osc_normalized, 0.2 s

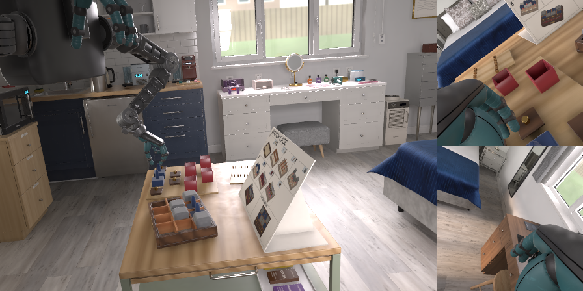R 598 -448 606, 0 0 -100, 100 0 0, 96, tips 15 -12 123, 21 106 124, 4 106 125, -13 107 122. L 139 287 109, -1 -1 -100, -89 -45 1, 22, tips 16 -29 125, 24 -65 125, 7 -66 125, -10 -40 66. Base. Camera 1032 -936 590, -42 87 -28, 91 41 -7

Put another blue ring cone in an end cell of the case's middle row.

[0.000, 0.000, 0.000, 0.000, 0.000, 0.000, -1.00, 0.000, 0.000, 0.000, 0.000, 0.000, 0.000, 0.000, 0.000, 0.000, 0.000, 0.000, 0.000, 0.022, -0.061, -0.041, -0.001, 0.000, 0.041, 0.54, 0.000, 0.000, 0.000, 0.000, 0.000, 0.000, 0.000, 0.000, 0.000, 0.000, 0.000, 0.000, 0.000, 0.000, 0.000]
